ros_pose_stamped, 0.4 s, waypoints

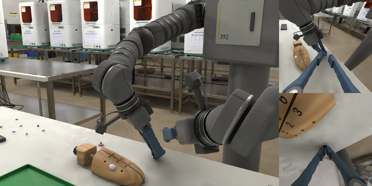R 517 47 822, -49 13 -86, -26 -97 0, 2. L 552 148 918, -31 -85 -43, -94 34 0, 21. Camera 975 562 1160, -59 -77 -24, -79 61 0
right_pose: {position: {x: 0.5167, y: 0.0474, z: 0.8222}, orientation: {x: -0.957, y: 0.127, z: 0.259, w: 0.033}}
right_gripper: {position: 0.0021}
left_pose: {position: {x: 0.5522, y: 0.1479, z: 0.9177}, orientation: {x: 0.485, y: -0.691, z: 0.307, w: 0.439}}
left_gripper: {position: 0.0210}

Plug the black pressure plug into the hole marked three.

right_pose: {position: {x: 0.5176, y: 0.0404, z: 0.8472}, orientation: {x: -0.954, y: 0.112, z: 0.248, w: 0.126}}
right_gripper: {position: 0.0001}
left_pose: {position: {x: 0.5519, y: 0.1478, z: 0.9173}, orientation: {x: 0.485, y: -0.691, z: 0.307, w: 0.439}}
